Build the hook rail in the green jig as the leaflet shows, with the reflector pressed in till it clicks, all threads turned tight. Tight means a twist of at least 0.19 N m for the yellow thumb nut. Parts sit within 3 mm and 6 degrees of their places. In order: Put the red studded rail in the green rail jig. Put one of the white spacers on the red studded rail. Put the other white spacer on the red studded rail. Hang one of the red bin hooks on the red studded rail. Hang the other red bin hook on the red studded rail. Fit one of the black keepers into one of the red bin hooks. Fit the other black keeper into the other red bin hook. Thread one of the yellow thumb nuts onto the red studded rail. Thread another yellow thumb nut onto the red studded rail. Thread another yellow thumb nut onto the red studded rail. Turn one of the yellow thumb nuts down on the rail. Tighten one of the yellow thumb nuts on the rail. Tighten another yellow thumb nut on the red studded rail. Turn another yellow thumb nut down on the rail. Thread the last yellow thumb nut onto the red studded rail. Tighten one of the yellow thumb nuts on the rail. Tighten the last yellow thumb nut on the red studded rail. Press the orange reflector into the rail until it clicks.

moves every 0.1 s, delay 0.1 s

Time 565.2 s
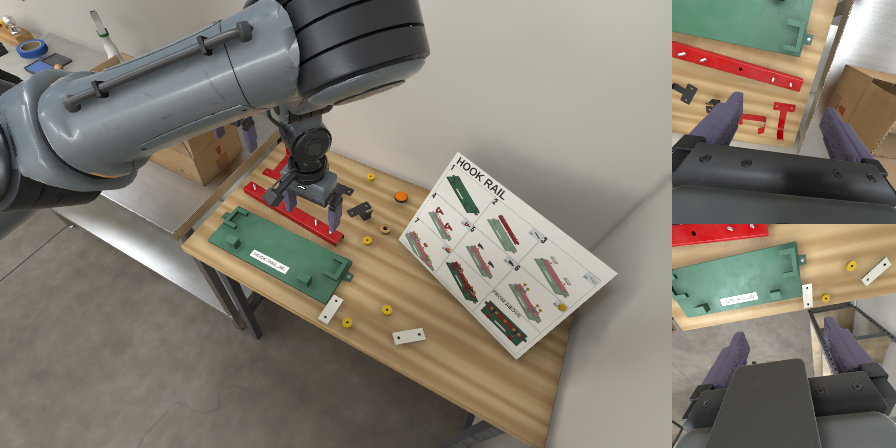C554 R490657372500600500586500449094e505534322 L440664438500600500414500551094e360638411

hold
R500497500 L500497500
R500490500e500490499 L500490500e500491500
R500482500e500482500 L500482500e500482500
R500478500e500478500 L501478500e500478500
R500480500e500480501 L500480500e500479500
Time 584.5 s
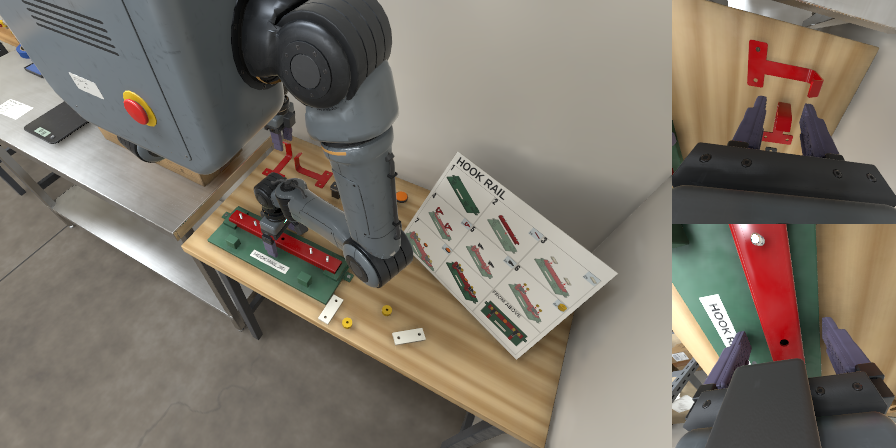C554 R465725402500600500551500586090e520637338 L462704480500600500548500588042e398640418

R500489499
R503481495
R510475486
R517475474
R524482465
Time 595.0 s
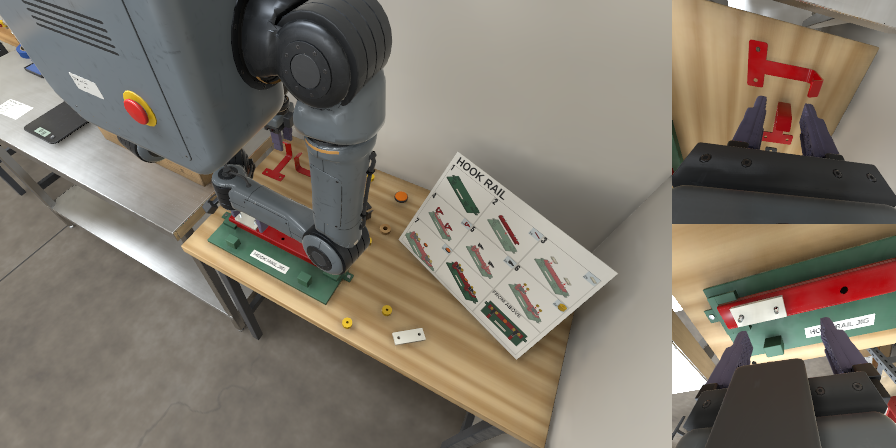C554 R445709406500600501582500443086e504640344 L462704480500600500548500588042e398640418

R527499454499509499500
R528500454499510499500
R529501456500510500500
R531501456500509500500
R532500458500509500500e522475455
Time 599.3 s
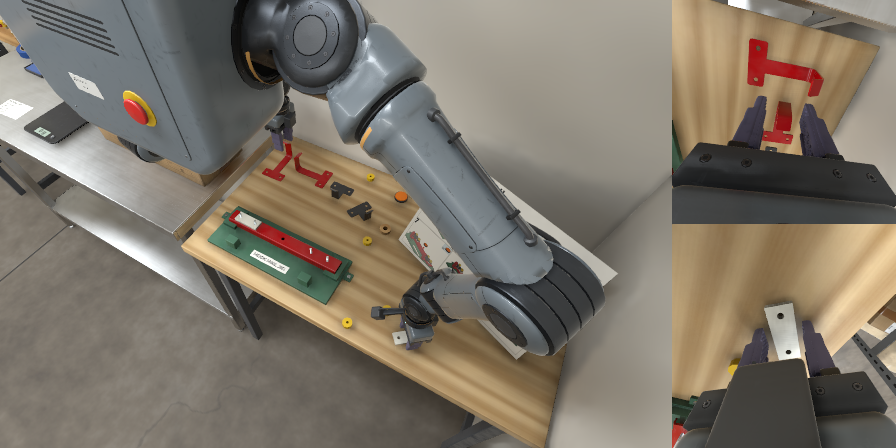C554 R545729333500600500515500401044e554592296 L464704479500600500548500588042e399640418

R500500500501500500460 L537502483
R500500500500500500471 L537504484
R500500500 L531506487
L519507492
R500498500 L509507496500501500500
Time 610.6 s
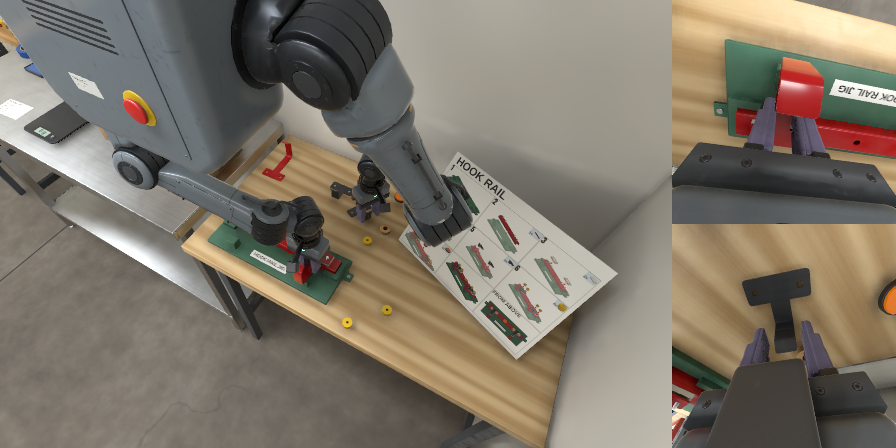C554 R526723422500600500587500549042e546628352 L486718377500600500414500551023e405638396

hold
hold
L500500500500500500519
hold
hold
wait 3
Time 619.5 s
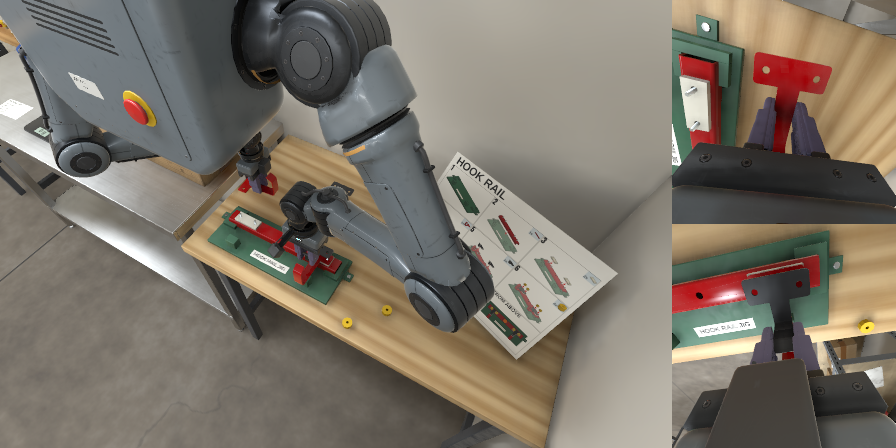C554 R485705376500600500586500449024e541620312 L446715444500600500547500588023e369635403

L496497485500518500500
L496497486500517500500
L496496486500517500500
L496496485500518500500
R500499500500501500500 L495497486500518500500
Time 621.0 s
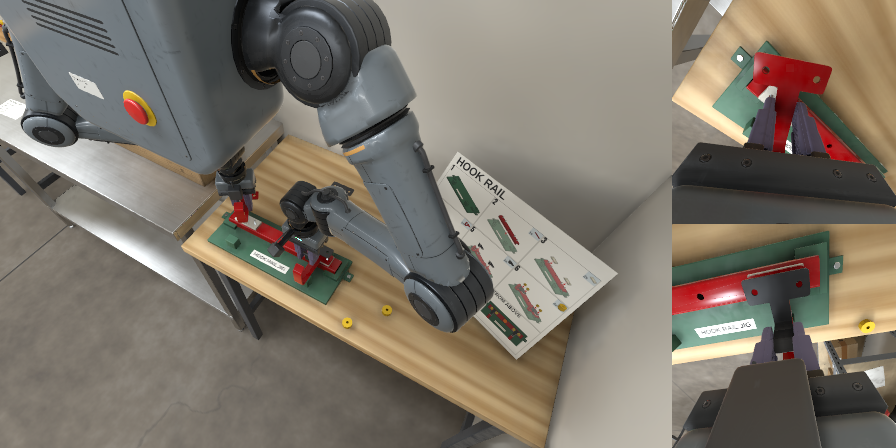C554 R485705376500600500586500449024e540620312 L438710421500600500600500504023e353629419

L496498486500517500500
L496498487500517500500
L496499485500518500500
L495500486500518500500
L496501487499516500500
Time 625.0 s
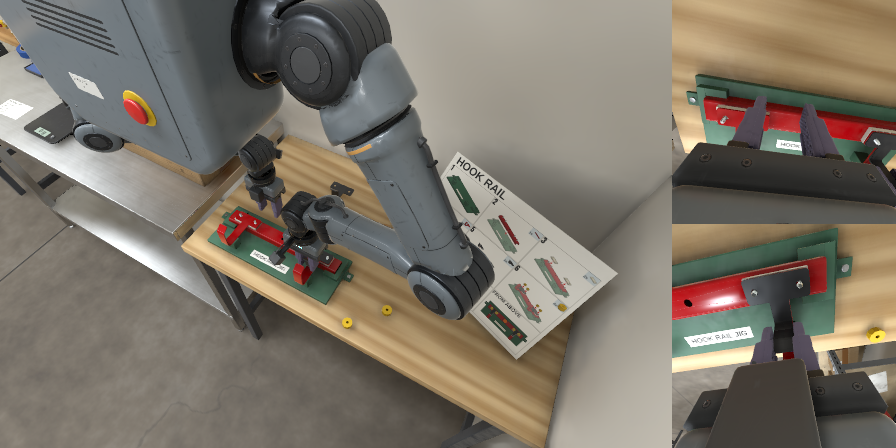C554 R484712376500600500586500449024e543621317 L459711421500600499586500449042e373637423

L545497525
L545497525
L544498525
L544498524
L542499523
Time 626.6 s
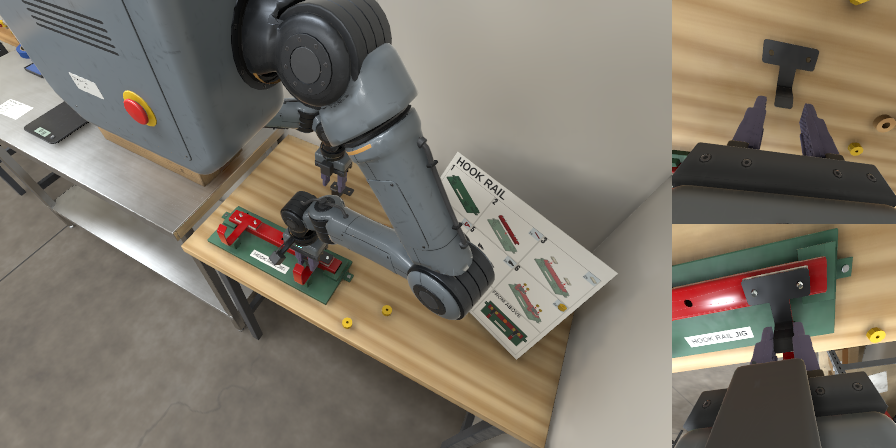C554 R484712376500600500586500449024e543621317 L502715444500600500586500449042e420634435

L500519501
R500500500 L500515501
R500498500 L500509500
R500491500 L500504500
R501481499
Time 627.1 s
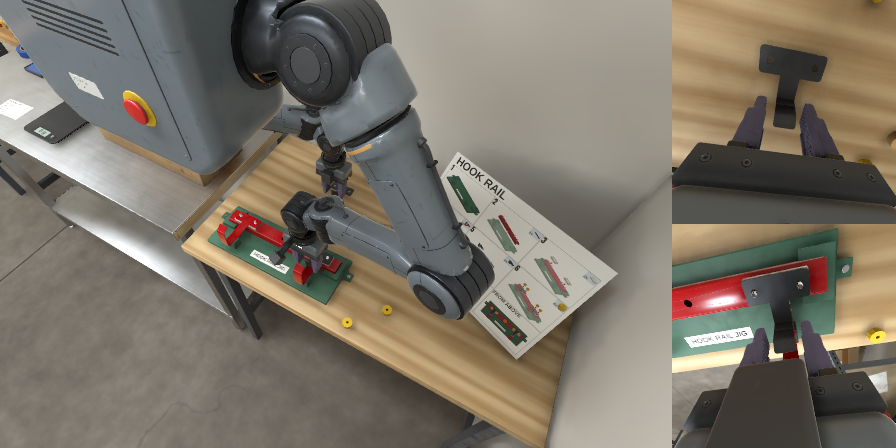C554 R484712376500600500586500449042e543621317 L502723444500600500586500449042e422633437

R503470496
R506462491
R513462482
R520468472
R525479465e546456496
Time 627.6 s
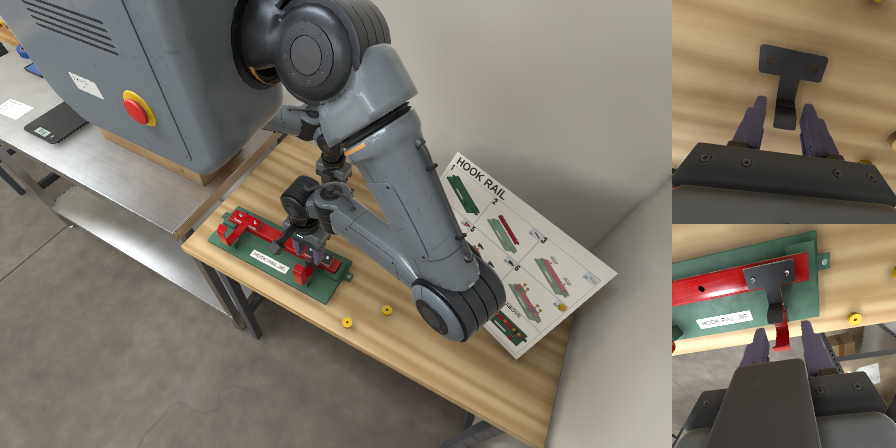C554 R487695371500600500586500449042e543614306 L502723444500600500586500449042e422633437

R527490462e559449513
R529500461e546451511
R529509460
R524521465
R519530473
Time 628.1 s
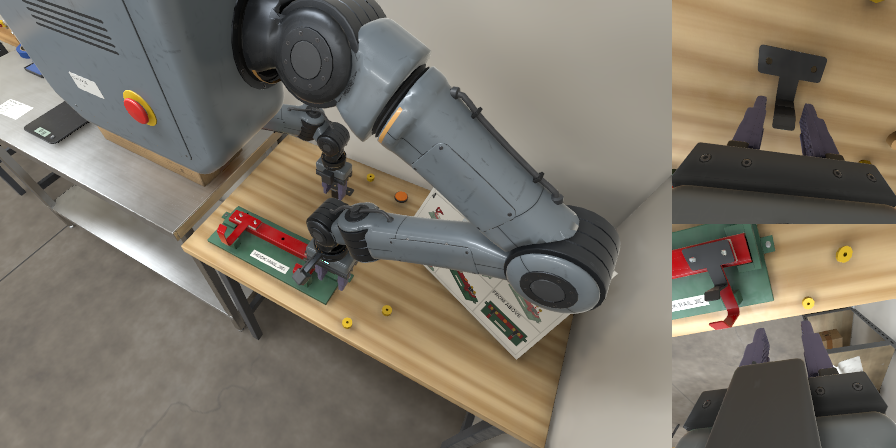C554 R502691350500600500586500449042e565589306 L502723444500600500586500449042e422633437

R512536482
R507539489
R503538496
R501534499
R500524500
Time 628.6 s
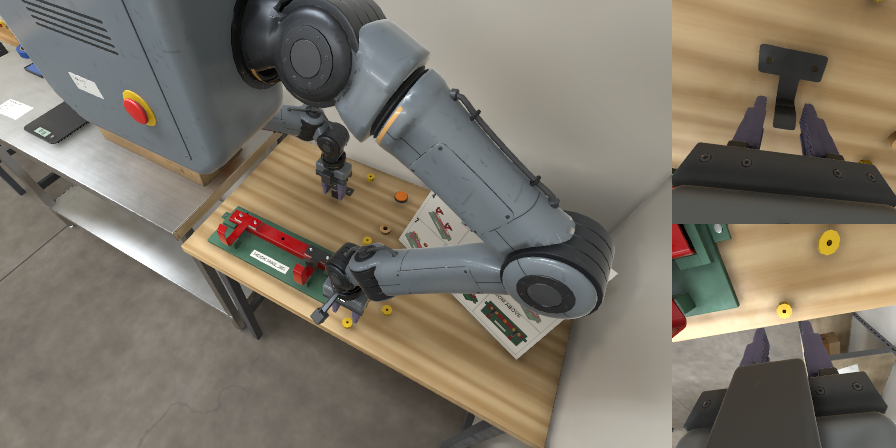C554 R508711341500600500586500449042e562593305 L502723444500600500586500449042e422633437

R500514500
R500506500
hold
hold
R501507500 L500500500501500500460
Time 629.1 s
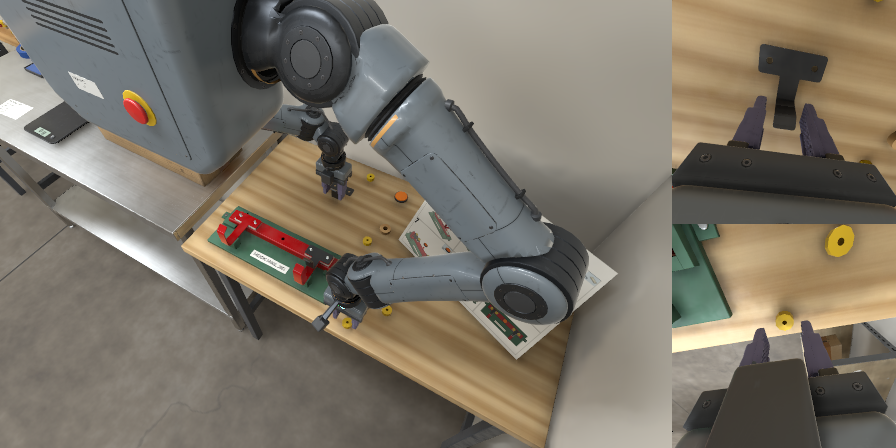C554 R508719341500600500586500449042e559598306 L502723444500600500586500449042e422633437

R501514501 L500500500501500500460
R500517501499500501500 L500500500500499500460
R500518501
R501514500 L500500500500500500466
R500508500
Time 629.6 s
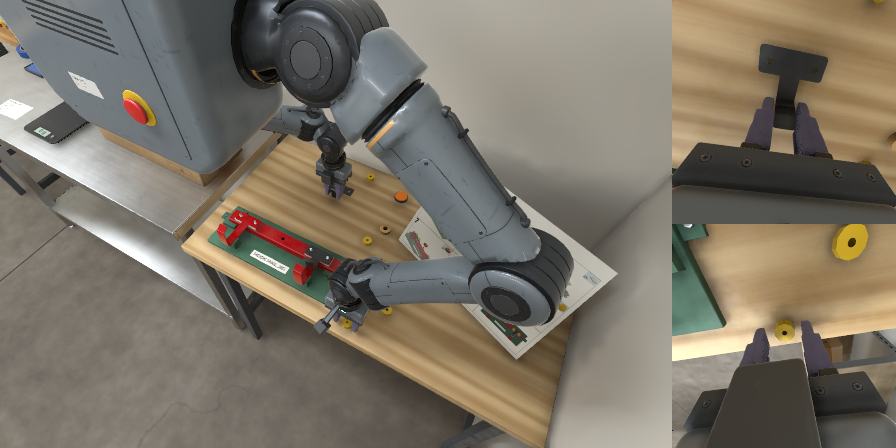C554 R508726341499600499586500449042e557602307 L502723444500600500586500449024e422633437

hold
R500501501 L500499500
L499492500
R500500500 L496485498
L484483490
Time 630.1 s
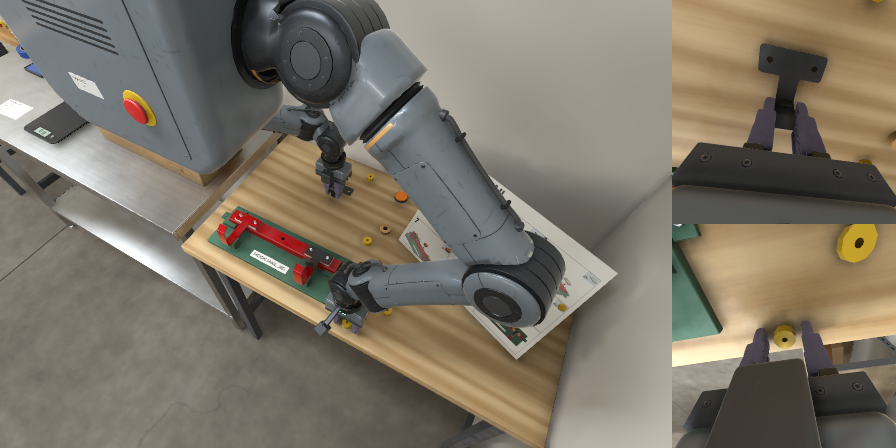C554 R508728342499600499586500449042e556604307 L502722444500600500586500449024e421633437

L470484482
L460486477
L456487476
L455489474e454507471
L454490474499500501500
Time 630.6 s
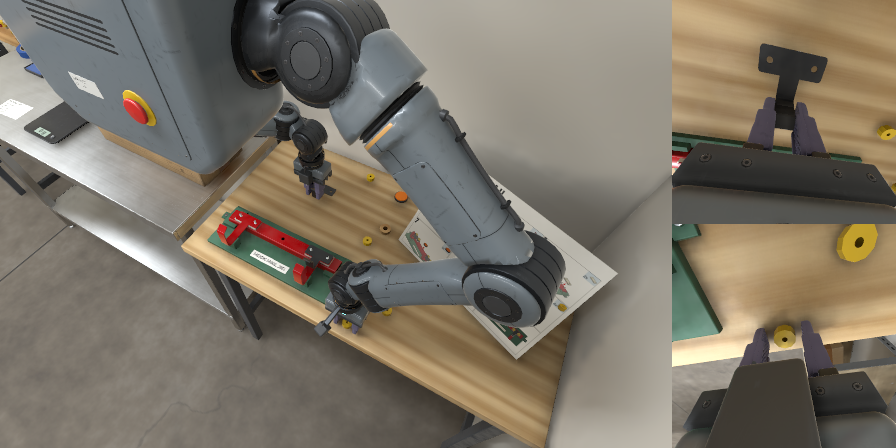C554 R508728341499600499586500449042e556604307 L485713435501600501586500449024e402639428

L454490473
L455490474
L454490474
L454490474
L455490474
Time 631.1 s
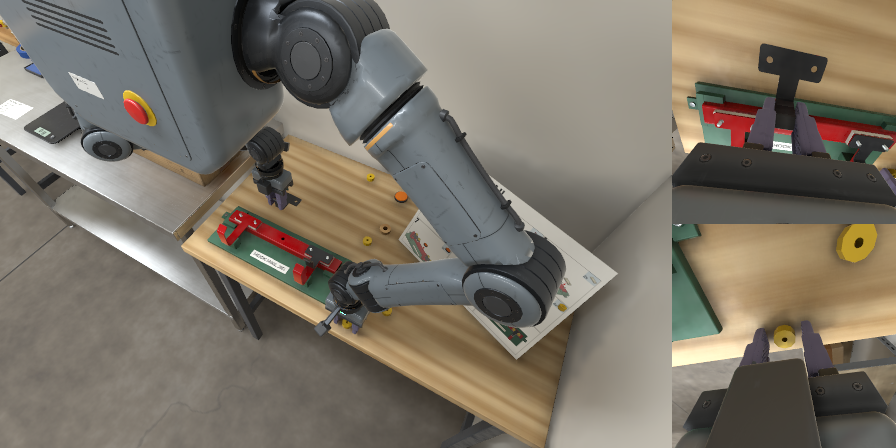C554 R508728341499600499586500449042e556604307 L459707421500600500586500449024e376638417

L457491475
L460494477
L466498481
L477502487
L488504493
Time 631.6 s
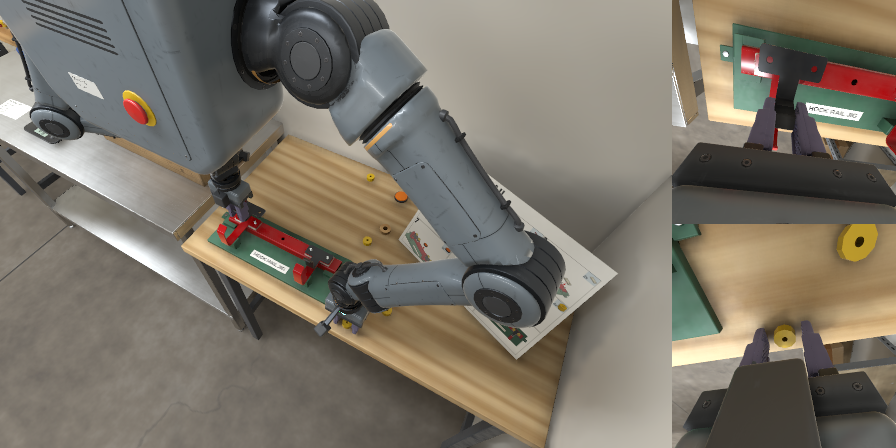C554 R508728341499600499586500449042e556604307 L436703408500600500586500449024e355628427

L496504497
hold
L500500500
hold
L500500500
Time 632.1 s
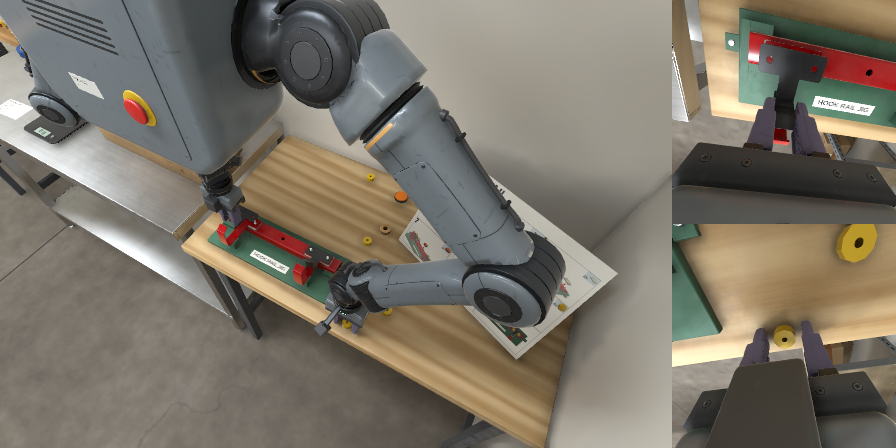C554 R508728341499600499586500449042e556604307 L433704406500600500586500449024e353626433

L501503500
L501507501
L501508501500499499500
L501508501
L500508501
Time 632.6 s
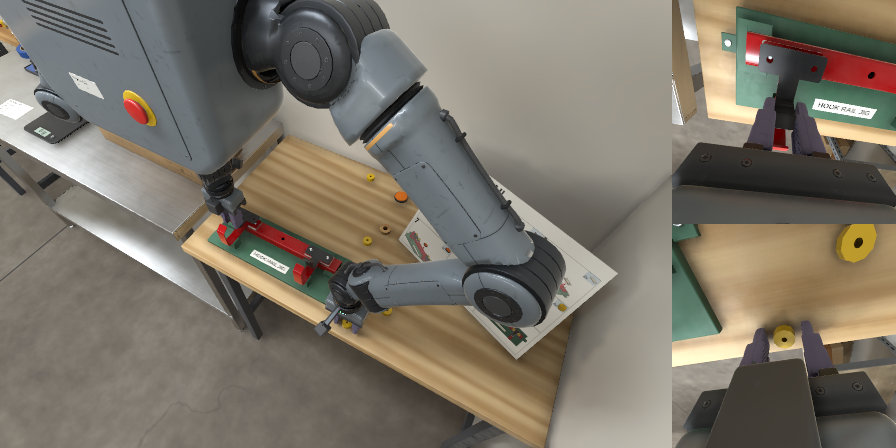C554 R508728341499600499586500449042e556604307 L433707407500600500586500450024e355626437

L500507500
L500506500
L500506500
L501505500
L500504500
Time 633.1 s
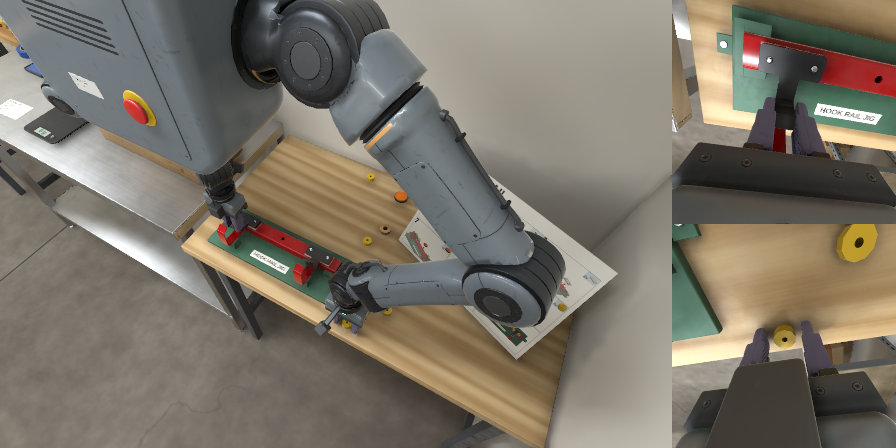C554 R508728341499600499586500449042e556604307 L433711407500600500586499450024e357626440

hold
hold
R500500500500500500460 L500501500500500500512
R500500500500500500460
R500500500500500500460
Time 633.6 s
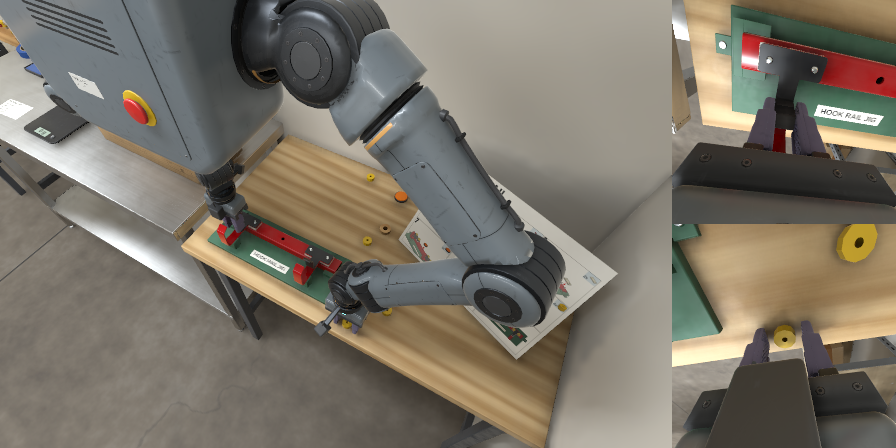C554 R508728341499600499586500449042e556604307 L433712407501600500586500450024e358626442

hold
hold
R500500500500500500471
hold
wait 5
L500498500
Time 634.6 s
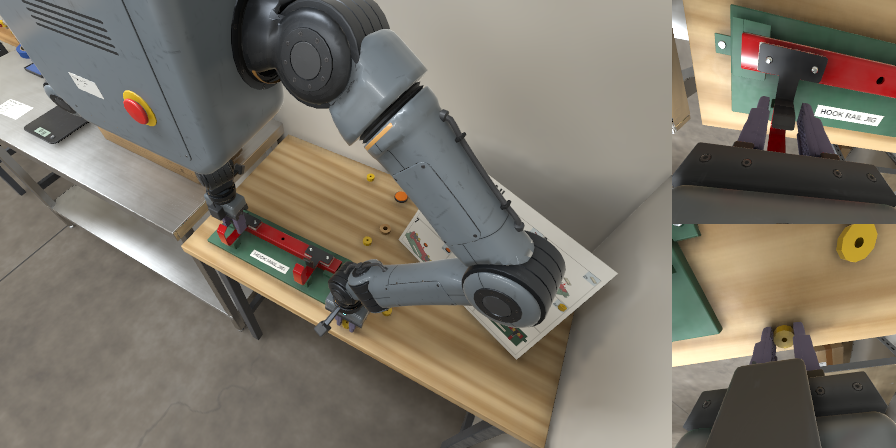C554 R508728341499600499586500449024e556604307 L433712407501600500586500450036e358626442

L500490500
L499481500500498500500
L495474501500493500500
L491473502500488501500
L487479503500484501500
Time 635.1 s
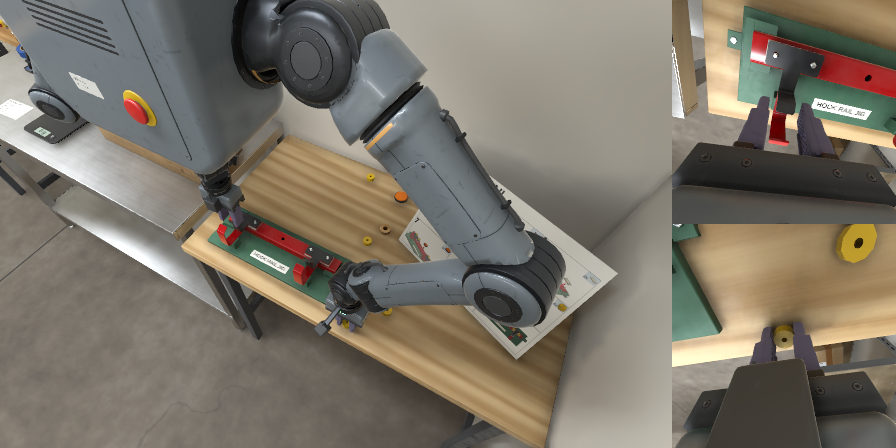C554 R508728341499600499586500449024e556604307 L432703407501600500590499456036e353626435

L486487503500482500500
L487492505501482500500
R500499500 L487495504501482500500
R500492500 L487497502500482500500
R500482500 L487498503500482500500
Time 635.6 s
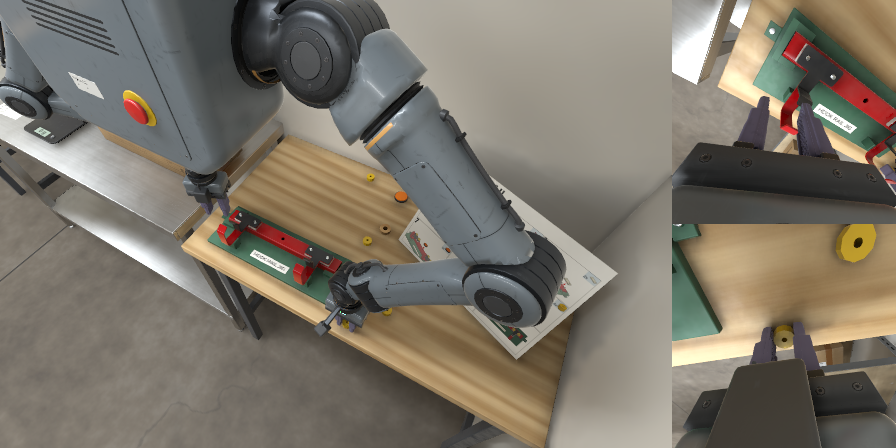C554 R508727341499600499586500449024e556604307 L424697409500600500599500489036e343620431

R500470500 L487499503500483500500
R500460500e517475498 L487500503500483500500
R496454504500499500500e517474499 L487500502500482500500
R492451509500497500500e513477499 L488500501500482500500
R483456517500494500500e505491501 L488500500500482500500
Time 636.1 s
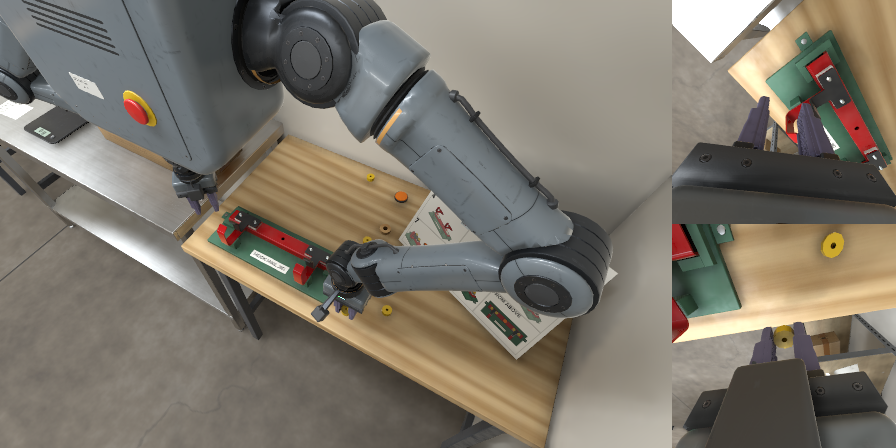C554 R507707343499600499587500450024e563593306 L417697410500600500597500524036e337613435

R474465525500492500500e497508503 L488500499500482500500
R467477533500490500500 L487500500500482500500e492489502
R463488537500488500500 L488500498500482500500
R462496538500487500500 L489500496500483500500
R462499539500488500500 L490499497500483500500
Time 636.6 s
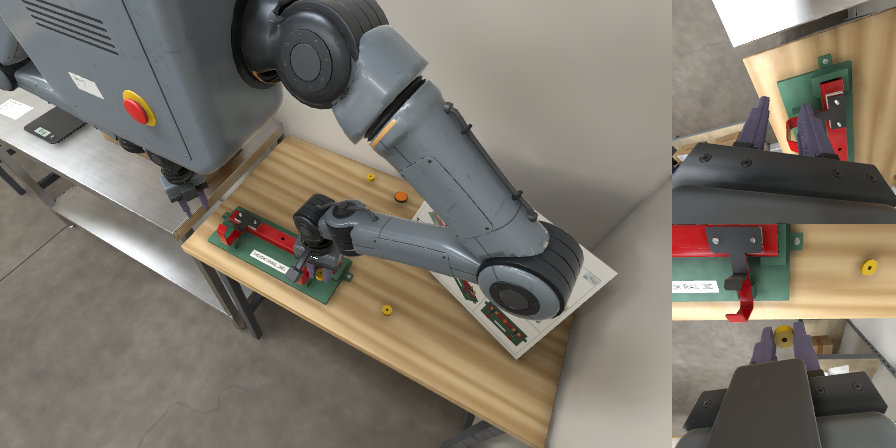C554 R491693359499600499595500467024e559600308 L411697409500600500583500556036e333607438

R462500538500488500500 L490500496500482500500
R461500538500488500500 L490500494500482500500
R463500540500488499500 L491500493500482500500
R462500538500487500500 L491500493500482500500
R462500538500487500500 L491500491500483500500
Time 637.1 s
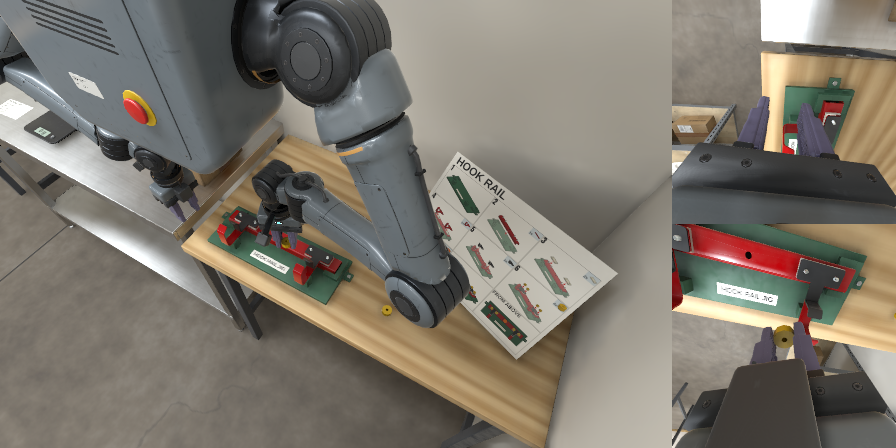C554 R470693381500600499600500490024e535625316 L405697406500600500559500581036e331604439

R462500538500488500500 L492500490500483500500
R462499539500488500500 L493500490500482500500
R463500538500488500500 L493500489500482500500
R463502537500488501500 L493501489500482500500
R463505537500488501500 L493501489501482500500
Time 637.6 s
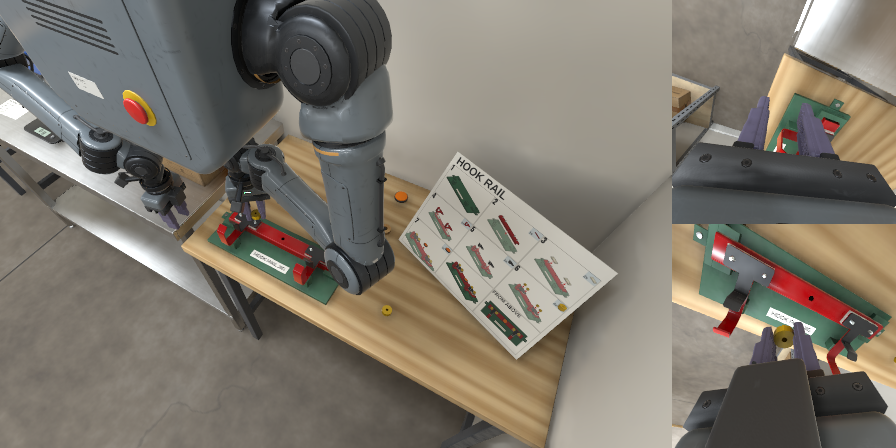C554 R450693403500600499599500515024e512638335 L401697401500600500528500596036e329604436

R466512535501489500500 L493502488500482500500
R471520530501490500500 L493503488500482500500
R479529521500493501500 L493505489500483500500
R487533512500496501500 L493507488500483500500
R494526505 L494510489500484500500
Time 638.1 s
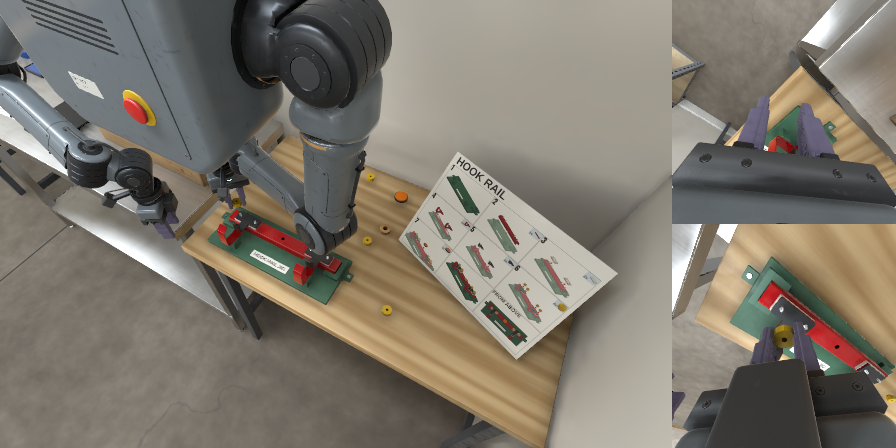C554 R434704419500600499595500532024e497640356 L396699394500600500493500600036e328605429

R499515502 L495512491500486500500
R501507500 L496513495500491500500
R501502500500500500500 L498511497500496500500
L500506499
hold
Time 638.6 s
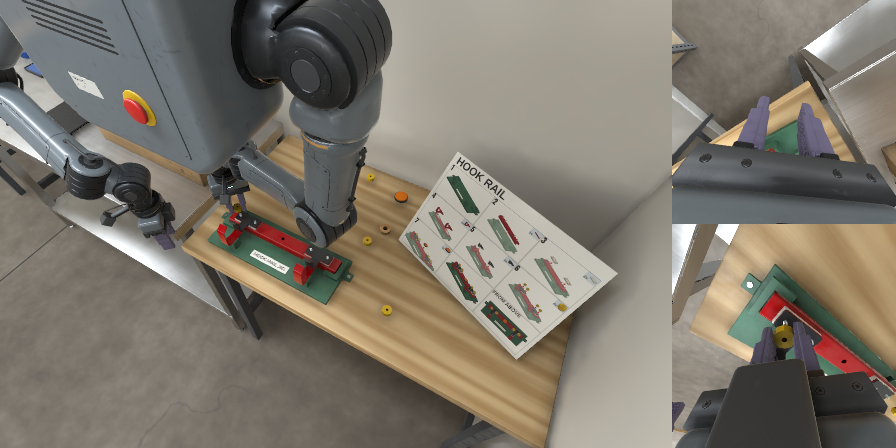C554 R433710420500600499594500533024e497640360 L394705391500600500475500597036e328605425

hold
L500500500
hold
R500502500
R500505500
R501507500501500500500
R501507500
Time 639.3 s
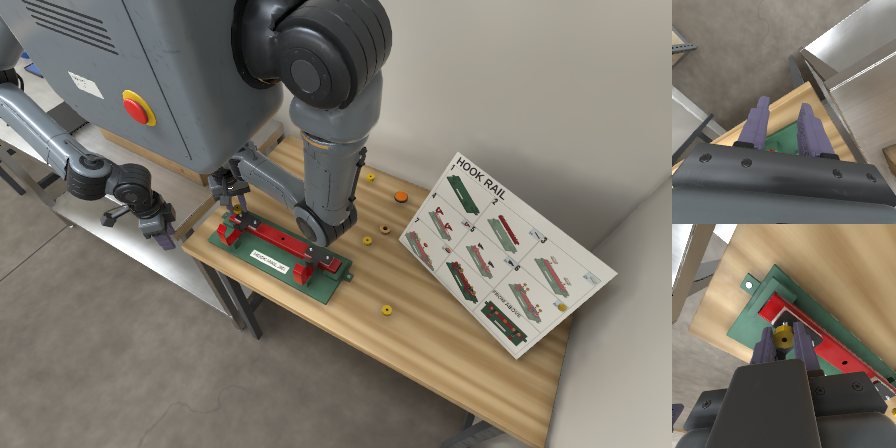C554 R433711420500600499594500533024e497640360 L394705391500600500475500597036e328606425

R500507500
R499506500
R500505500
R501503500
R500503500500507501500
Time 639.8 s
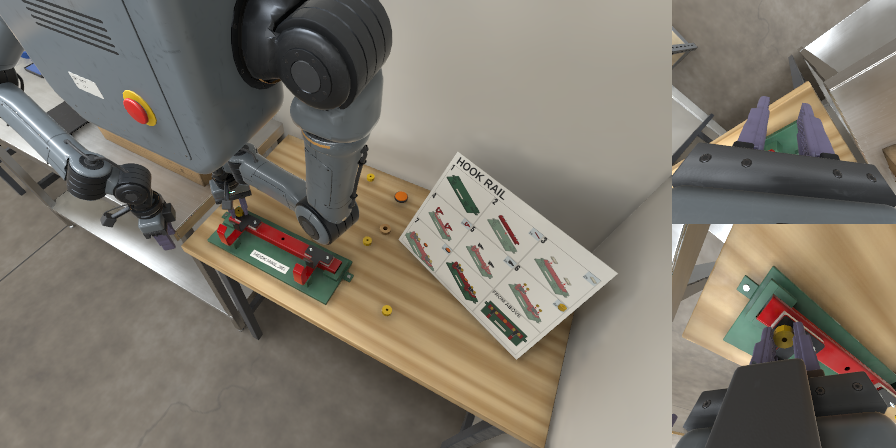C554 R434715420500600500594500533024e498639361 L394705391500600500475500597036e328606425

R500501500500521501500
R500501500500534500500
R499501500500541500500
R499501500500544500500
R499501500500545500500
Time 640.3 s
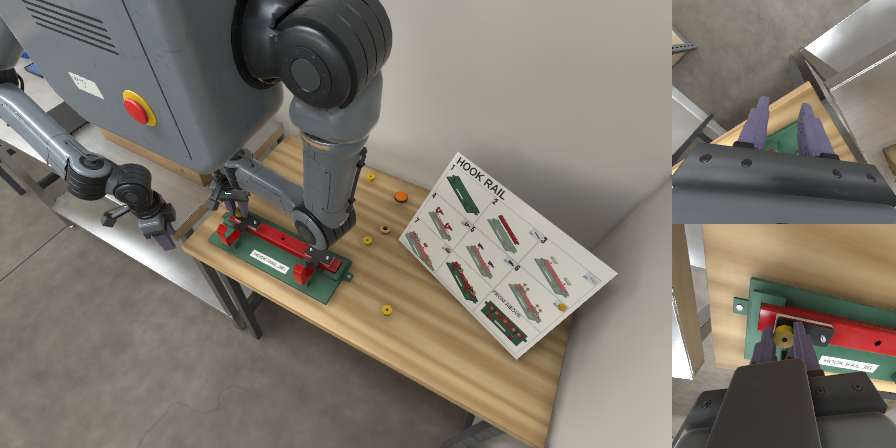C554 R434715420500600500598500479024e497640359 L394705391500600500475500597036e328606425

R499501500500546500500
R499501500500546500500
R499501500500543500500
R499501500500538500500
R499501500500528500500
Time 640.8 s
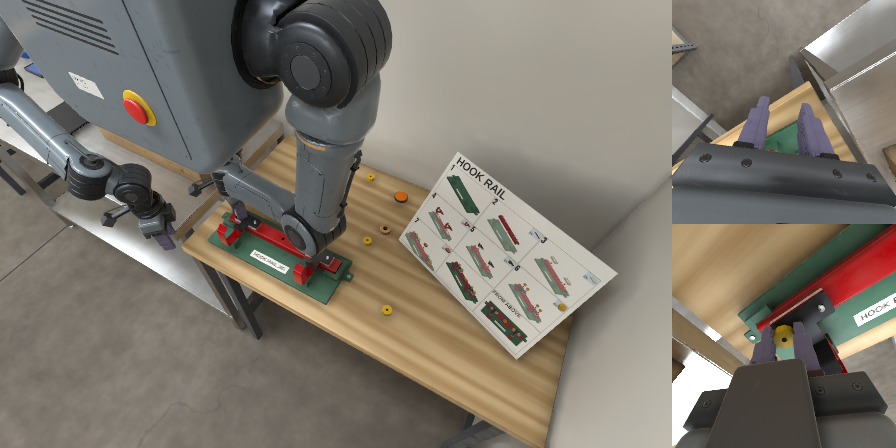C554 R434715420500600500550500413024e492639355 L394705391500600500475500597036e328606425

R499501500500513500500
hold
hold
R499501500500500500518
hold
hold
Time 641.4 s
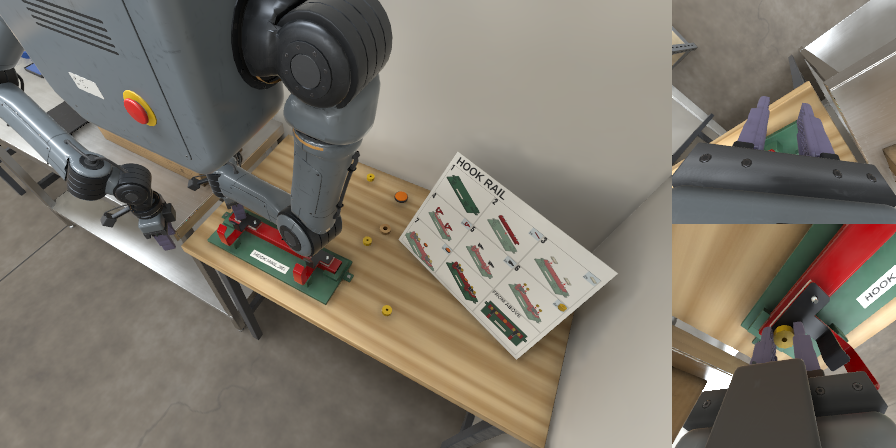C554 R434715420500600500533500406024e490639355 L394705391500600500475500597036e328606425

hold
hold
hold
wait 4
R501495499
R502487499
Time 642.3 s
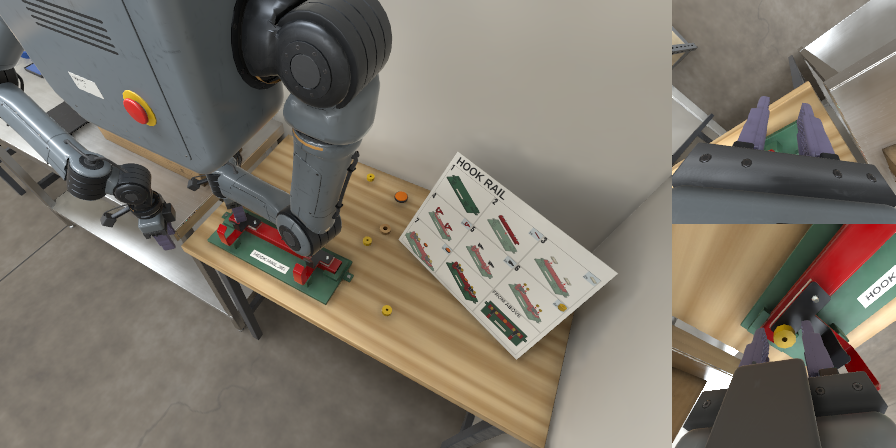C554 R433715420500600500533500406042e490639355 L394705391500600500475500597036e328606425

R511484498500497500500
R527486496500491500500
R541491493500487500500
R547495492500486500500
R549498491499486500500
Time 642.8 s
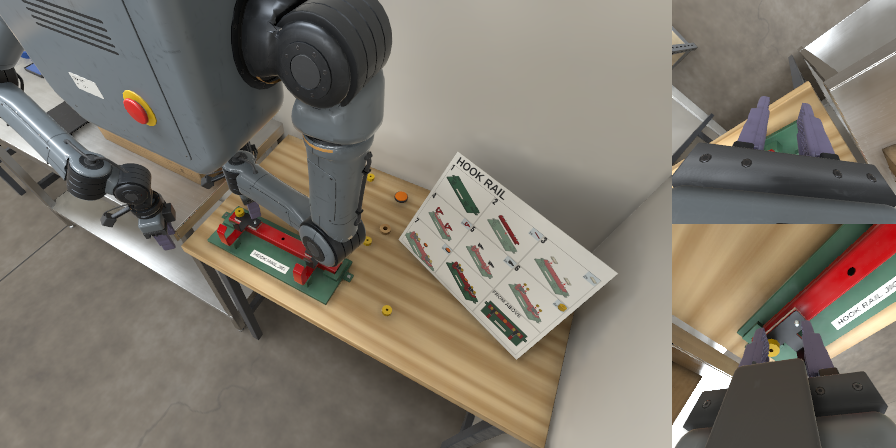C554 R447708418500600500546501411042e501640350 L394705391500600500475500597036e328606425

R549500490499485500500
R549501491500485500500
R549501491500485500500
R549500491500485499500
R550500491500485499500
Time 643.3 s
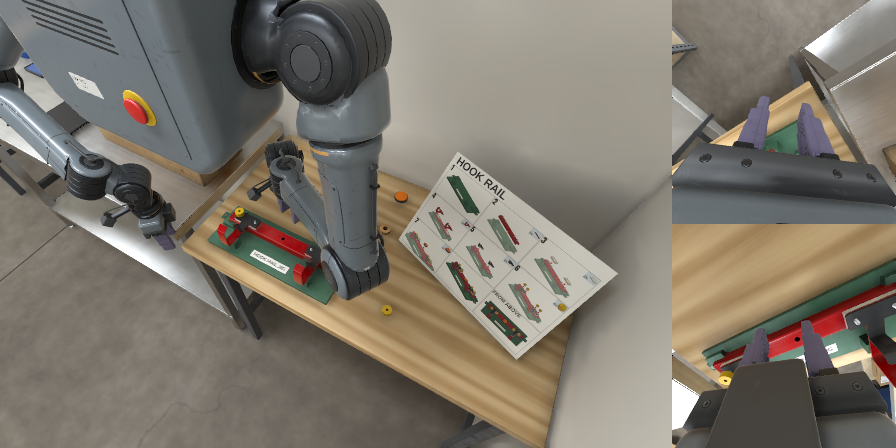C554 R474708412499600500570500429042e510637332 L394705391500600500475500597036e328606425

R550500492500486500500
R549501491500486500500
R548501491500485500500
R549501492500485499500
R548503492500486499500
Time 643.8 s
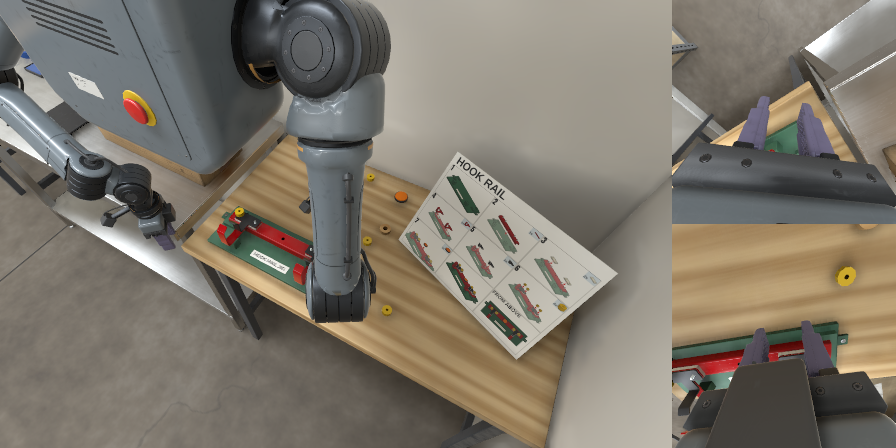C554 R502708407499600500587501451042e502633319 L394705391500600500475500597036e328606425

R547507492500486500500e485501504
R540514492500488500500e494503508
R532520494500491499500e504504507
R519521496500494499500e509503505
R509515499e510501503
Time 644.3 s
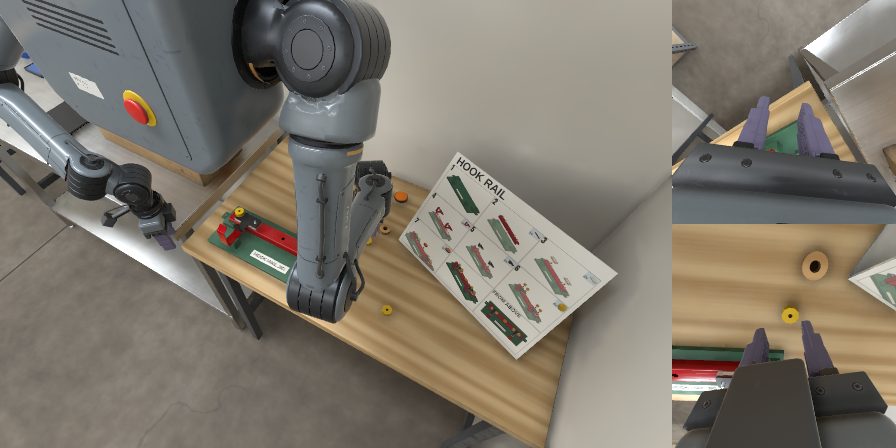C554 R523715402500600500596500472042e496634321 L394705391500600500475500597036e328606425

R503508500e507500501
R500503500e503500500
Re501500500
R500500500
hold
R500504500
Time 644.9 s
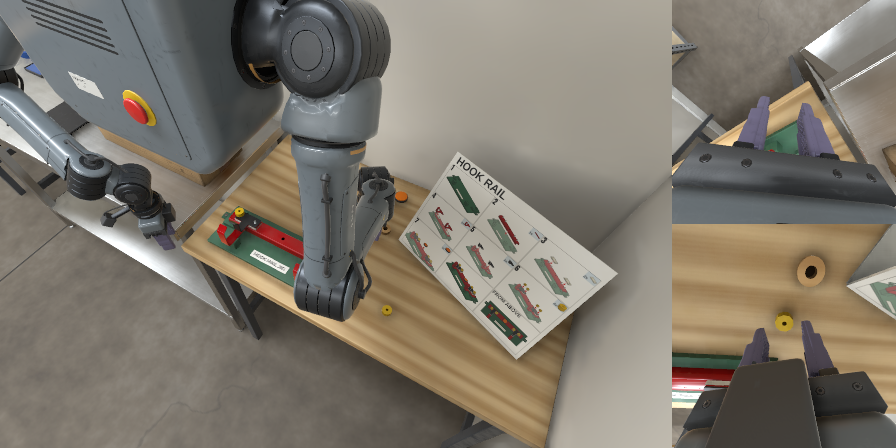C554 R525719402500600500596500473042e499634321 L394705391500600500475500597036e328606425

R500511500
R500516500
R500518501
R500516500
R500510500
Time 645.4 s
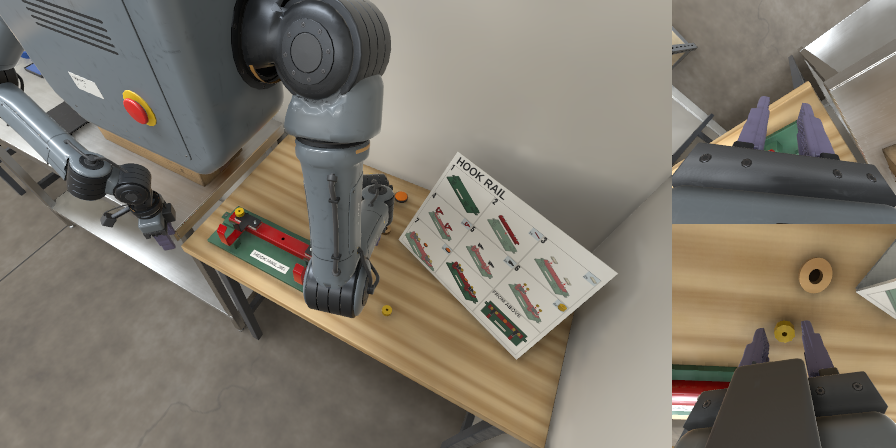C554 R525726402500600500596500473042e503635323 L394705391500600500475500597036e328606425

R500505500
R500502500
R500501500500500501500
R500500500
hold
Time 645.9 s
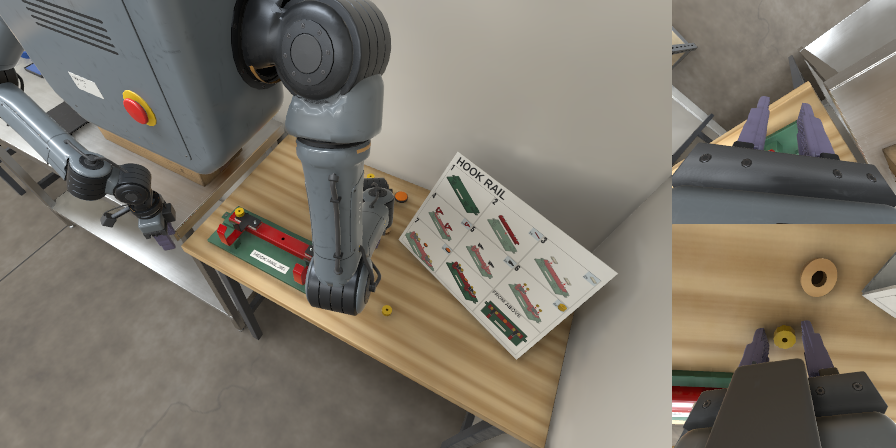C554 R525728402499600500596501473042e503635324 L394705391500600500475500597036e328606425

hold
R500500500500500500460
R500500500500500500460
R500500500500500500460
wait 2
R500500500500500500472
hold
